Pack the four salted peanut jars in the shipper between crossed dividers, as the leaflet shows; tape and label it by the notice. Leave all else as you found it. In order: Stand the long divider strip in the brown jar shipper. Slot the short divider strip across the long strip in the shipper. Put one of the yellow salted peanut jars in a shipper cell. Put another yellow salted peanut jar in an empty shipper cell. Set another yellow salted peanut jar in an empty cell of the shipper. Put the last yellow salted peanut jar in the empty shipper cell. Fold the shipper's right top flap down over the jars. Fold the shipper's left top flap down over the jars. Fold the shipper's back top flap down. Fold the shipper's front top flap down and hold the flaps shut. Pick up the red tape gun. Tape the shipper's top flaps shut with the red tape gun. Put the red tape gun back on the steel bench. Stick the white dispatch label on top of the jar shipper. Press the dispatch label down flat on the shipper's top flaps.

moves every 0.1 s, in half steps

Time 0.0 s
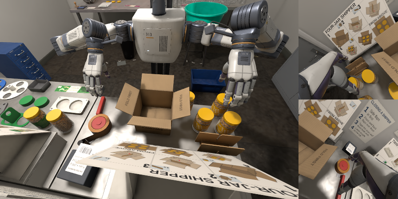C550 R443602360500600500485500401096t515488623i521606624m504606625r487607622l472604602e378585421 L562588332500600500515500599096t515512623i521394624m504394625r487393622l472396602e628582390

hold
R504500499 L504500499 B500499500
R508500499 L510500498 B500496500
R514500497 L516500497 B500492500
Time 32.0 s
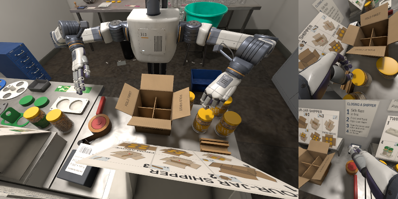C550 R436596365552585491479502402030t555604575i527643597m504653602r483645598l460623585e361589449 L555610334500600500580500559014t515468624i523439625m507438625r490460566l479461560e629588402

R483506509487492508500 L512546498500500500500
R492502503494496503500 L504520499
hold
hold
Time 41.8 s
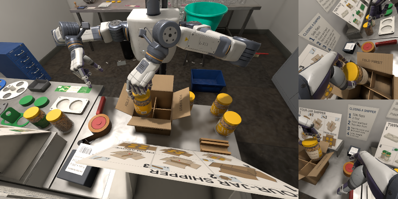C550 R433597366549586488483496402072t515487623i516606624m506544574r490540567l479539560e361589453 L487594338500600500580500559042t515493625i515416625m506455563r490457557l478459551e583573367

L493542495e502514498
L498548498
L502560502
L505572503
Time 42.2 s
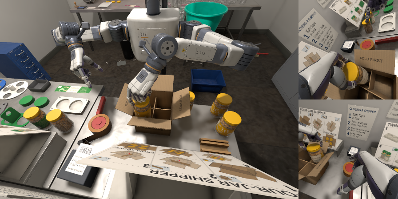C550 R433597366549586488483495402072t515487623i516606624m506544574r490540567l479539560e361588453 L486605337500600500580500559042t515493625i515416625m506455563r490457557l478459551e584578367

L507578503
L505576503
L502566502
L500550502
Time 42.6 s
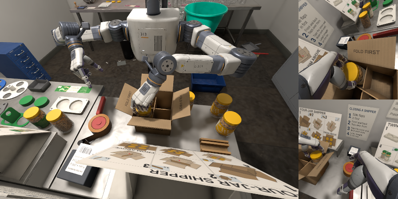C550 R433597366549586488483496402072t515487623i516606624m506544574r490540567l479539560e361588453 L487620338500600500580500560042t515493625i515416625m506455563r490457557l478459551e587586367

L500534502e504512501
L500522500e504502501
L500510500e504502501
L500502500500498500500
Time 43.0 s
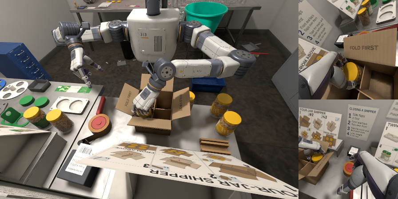C550 R433597366549586488483496402072t515487623i516606624m506544574r490540567l479539560e361589453 L487625338500600500580500559042t515493625i515416625m506455563r490457557l478459551e587588368

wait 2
L500502500t502481498i502519498m500500499r500499499
Lt501492500i501508500r500500499
Lt500501500i500499500m500500501r500501500
Lt500503500i500497500m500500501r500500501
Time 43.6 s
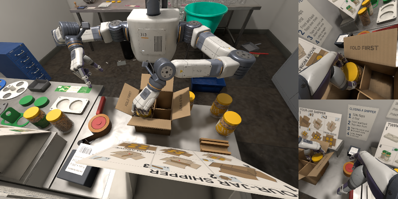C550 R433597366549586488483495402072t515487623i516606624m506544574r490540567l479539560e361589453 L487625338500600500580500560045t515495624i515415625m506455563r490458556l478459551e587588368

Lt500504500i500496500
hold
Lt500501500i500497500m500501502r500501502l500501501
Lt500499500m500502506r500502504l501503503
L500498500m500502507r500500504l501502505
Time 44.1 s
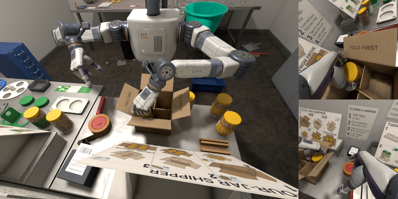C550 R433597366549586488483495402072t515487623i516606624m506544574r490540567l479539560e361589453 L487626338500600500580500560049t515497624i515411625m506456566r490458559l478460552e587588368

L500478500m500500506r500500504l500500504
L500452500t500503500i500496500l500500503
L500424500t500506500i500493500m500500502r500500502l500500503
L502408500m500500502r499500502
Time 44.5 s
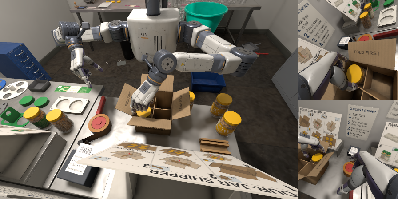C550 R433597366549586488483495402072t515487623i516606624m506544574r490540567l479539560e361589453 L487615338500600500580500560055t515501624i515405625m506456573r490458563l478461558e587584367

L521406504500494500500
L546416508500486500500l501500501e530450517
L578444514500476500500r500501501
L601476518500470500500
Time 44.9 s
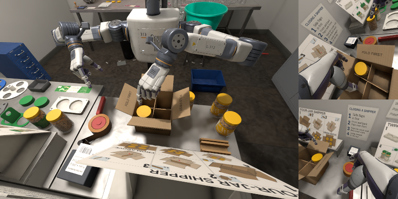C550 R433597366549586487483495402072t515487623i516606624m506544574r490540567l479539560e361589453 L495601339500600500574500567058t515502624i515404625m506456574r490459565l479461559e592575371

L611496520500466500500
L611500518500466500500r500501501
L611500520500466500500
L611500520502466498500
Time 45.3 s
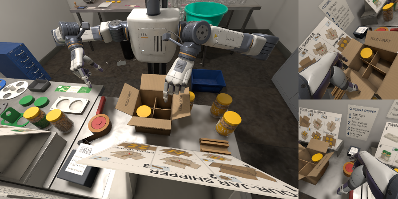C550 R433597366549586488483495402072t515487623i516606624m506544574r490540567l479539560e361589453 L521600344499600499553501585058t515502624i515404625m506456574r490460566l479461559e610577382

L613500520502466498500e574502570
L611500518502466500500e571504575
L611500520500466500500e565506580
L611500520500466498500
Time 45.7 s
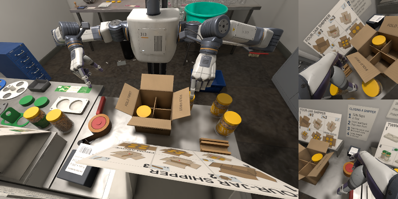C550 R433597366549586487483495402072t515487623i516606624m506544574r490540567l479539560e361589453 L544600348500600499531501595058t515502624i515404625m506456574r490460566l479461559e625578397

L609506519502470498500
L603514518502474500500
L597528517500482500500
L590538516500490498500
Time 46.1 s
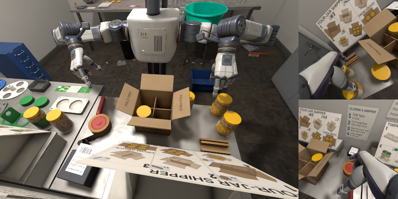C550 R433597366549586488483495402072t515487623i516606624m506544574r490540567l479539560e361589453 L565604352500600500516500599058t515502624i515404625m506456574r490460566l479461559e635582415

L582546516
L578548514
L572548513
L565542511
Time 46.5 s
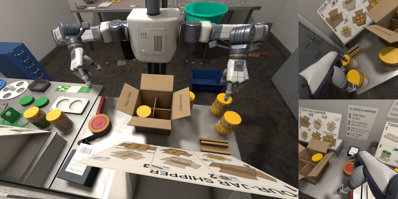C550 R433597366549586488483495402072t515487623i516606624m506544574r490540567l479539560e361589453 L580614355501600500515500599058t515502624i515404625m506456574r490460566l479461559e641586434

L544530506
L521514502
hold
L500500500
hold
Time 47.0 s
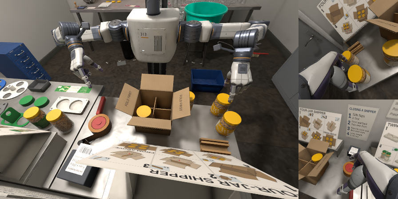C550 R433597366549586488483495402072t515487623i516606624m506544574r490540567l479539560e361589453 L584616356501600500515500599058t515502624i515404625m506456574r490460566l479461559e641586441

hold
hold
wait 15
L500518500
L500536498t500494500i500506500
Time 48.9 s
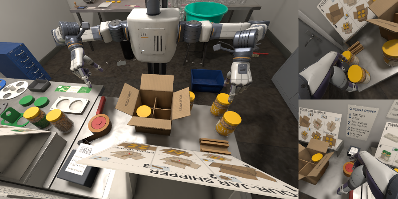C550 R433597366549586488483495402072t515487623i516606624m506544574r490540567l479539560e361589453 L584617356501600500515500599058t515502624i515404625m506456574r490460566l479461559e641586441

L502544500t500488500i500512500
L502540500t500489500i500512500
L500534500t500489500i500510500
L500526500t500496500i500505500e502506502
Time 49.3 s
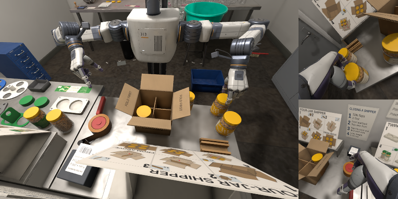C550 R433597366549586488483495402072t515487623i516606624m506544574r490540567l479539560e361588453 L585625355501600500515500599041t515491625i515415625m506456574r490460566l479461559e641586443

L500520502t501494500i501507500m500500498r500500498l500500499
Li501510500m500500497r500500497l500500498
L500504500t501491500i501511500m500500497l500500497
Lt501489500i501512500m500500497r500500497
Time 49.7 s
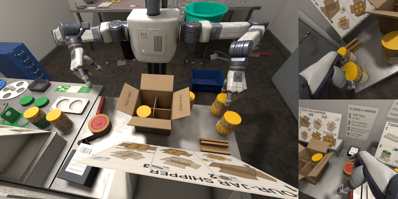C550 R433597366549586488483495402072t515487623i516606624m506544574r490540567l479539560e361589453 L585627355501600500515500599042t515492624i515414625m506456571r490460563l479461557e641587443

hold
Lt501487499i501514499m500500497r500499498l501499498
Lt501486499i501516499r500499498
L500498500
L500476500t501484499i501518499m500500498r500499498l500499498
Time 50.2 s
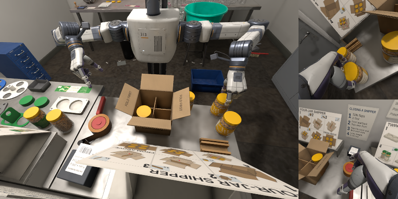C550 R433597366549586488483495402072t515487623i516606624m506544574r490540567l479539560e361589453 L584627355501600500515500599041t515492624i515415625m506456567r490459560l479460554e641587443

L500448500t501482499r500499498
L500414498t501481498i502520498m500500498r500499498
L500390500t501480498i502521498r500499498l500500499
L500380500t501478498i502522498m500499498
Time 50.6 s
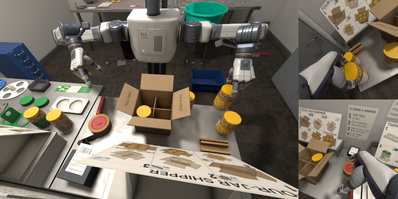C550 R433597366549586488483495402072t515487623i516606624m506544574r490540567l479539560e361589453 L585609355501600500515500599041t515492624i515415625m506456565r490458558l478459553e641587440

L498380500
L498380500i502523497r500499499l500499499
L496378501
L488382500500498500500e478468425
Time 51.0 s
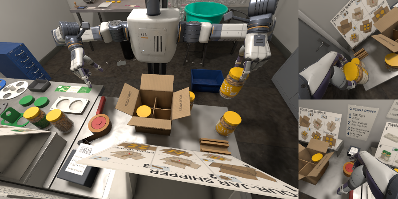C550 R433597366549586488483495402072t515487623i516606624m506544574r490540567l479539560e361589453 L584585355500600500515500599042t515492625i515416625m506455564r490457557l478458552e639584428

L471392499500492500500e473458420
L435426502500484500500e464452415
L401464502502476500500e453450407
L382488501502472500500e445446408
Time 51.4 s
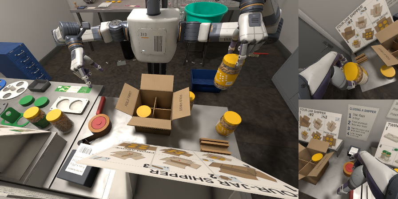C550 R434597366549586488483496402072t515487623i516606624m506544574r490540567l479539560e361589453 L573572356500600500505500600042t515492625i515416625m506455564r490457557l478458551e632575410

L380496502500472500500e439436420
L381498503500472500500e431418435
L381500505500472500500e424402449
L379500506500470500500e414392461
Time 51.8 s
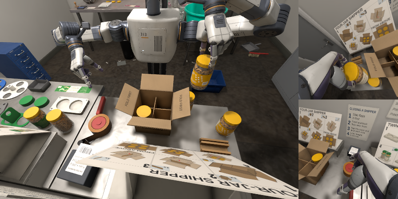C550 R433597366549586488483495402072t515487623i516606624m506544574r490540567l479539560e361589453 L545572356500600500482500598042t515492625i515416625m506455564r490457557l478458551e618559396

L379498504500470500500e403390471
L381498503500472500500e391388483
L381498503500472500500t502477497i502522497m500500499r500500499l500500499e384392497
L381498505500472502500e372394511
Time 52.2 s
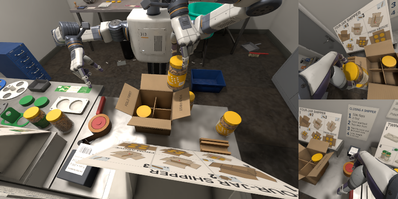C550 R433597366549586488483496402072t515487623i516606624m506544574r490540567l479539560e361589453 L521572357501600501463500593042t515492624i515416625m506455563r490457556l478458551e596536392

L383498503498470502500e364408521
L383498503498470500500e360434511
L387506504498474500500e365468496
L405530503500478500500e388494486
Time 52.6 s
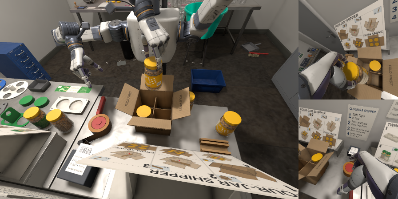C550 R433597366549586488483496402072t515487623i516606624m506544574r490540567l479539560e361589453 L497573357501600500445501583042t515492624i515416625m506455563r490457556l478458551e568522394

L431556500500484502500e417510481
L465572500500492502500e455518478
L490568500e482518479
L500544502
